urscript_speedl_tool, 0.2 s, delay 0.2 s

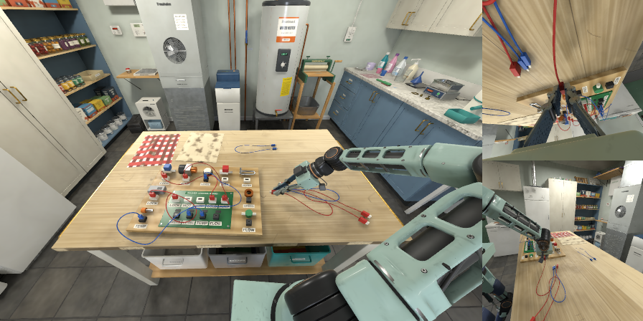R 169 602 451, -62 78 9, -13 1 -99, 11. Base. Camera 675, 0 68 74, 100 0 0

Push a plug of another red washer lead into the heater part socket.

speedl(in_tool([-0.122, -0.033, -0.079, 0.04, 0.97, -0.07]), a=5)
rq_move(255)
set_base([0.000, 0.000, 0.00])
